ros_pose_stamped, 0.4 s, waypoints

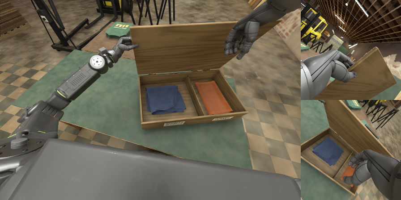R 443 -206 488, -33 -8 -94, 91 22 -34, 33, tips 12 16 105, 18 62 106, 4 63 105, -11 63 102, -23 65 92. L 598 146 407, 25 -97 0, -93 -24 -29, 4, tips 12 -28 104, 21 -44 105, 4 -46 105, -11 -46 102, -23 -48 92. Base. Head 8 58. Camera 124 10 674, 52 7 -85, 14 -99 0
right_pose: {position: {x: 0.4429, y: -0.2059, z: 0.4880}, orientation: {x: -0.608, y: -0.775, z: 0.136, w: 0.108}}
right_gripper: {position: 0.0333}
right_thumb: {thumb_x: 0.0124, thumb_y: 0.0164, thumb_z: 0.1045}
right_index: {index_x: 0.0176, index_y: 0.0619, index_z: 0.1057}
right_middle: {middle_x: 0.0038, middle_y: 0.0628, middle_z: 0.1050}
right_ring: {ring_x: -0.0109, ring_y: 0.0630, ring_z: 0.1022}
right_little: {little_x: -0.0234, little_y: 0.0645, little_z: 0.0917}
left_pose: {position: {x: 0.5982, y: 0.1462, z: 0.4073}, orientation: {x: 0.491, y: -0.511, z: 0.615, w: 0.345}}
left_gripper: {position: 0.0045}
left_thumb: {thumb_x: 0.0121, thumb_y: -0.0280, thumb_z: 0.1042}
left_index: {index_x: 0.0210, index_y: -0.0444, index_z: 0.1051}
left_middle: {middle_x: 0.0042, middle_y: -0.0457, middle_z: 0.1054}
left_ring: {ring_x: -0.0109, ring_y: -0.0463, ring_z: 0.1019}
left_little: {little_x: -0.0230, little_y: -0.0478, little_z: 0.0917}
base: {forward: 0.0000, left: 0.0000, turn_left: 0.000}
head: {pan: 0.139, tilt: 1.011}

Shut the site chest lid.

right_pose: {position: {x: 0.4419, y: -0.2060, z: 0.4882}, orientation: {x: -0.608, y: -0.775, z: 0.136, w: 0.107}}
right_thumb: {thumb_x: 0.0125, thumb_y: 0.0162, thumb_z: 0.1045}
right_middle: {middle_x: 0.0038, middle_y: 0.0628, middle_z: 0.1049}
right_little: {little_x: -0.0234, little_y: 0.0647, little_z: 0.0917}
left_pose: {position: {x: 0.5620, y: 0.1366, z: 0.3969}, orientation: {x: 0.455, y: -0.541, z: 0.637, w: 0.307}}
left_gripper: {position: 0.0000}
left_thumb: {thumb_x: 0.0201, thumb_y: -0.0546, thumb_z: 0.0921}
left_index: {index_x: 0.0161, index_y: -0.0316, index_z: 0.0991}
left_middle: {middle_x: 0.0043, middle_y: -0.0393, middle_z: 0.1017}
left_ring: {ring_x: -0.0098, ring_y: -0.0428, ring_z: 0.1010}
left_little: {little_x: -0.0230, little_y: -0.0470, little_z: 0.0917}
base: {forward: -0.0001, left: 0.0001, turn_left: 0.000}
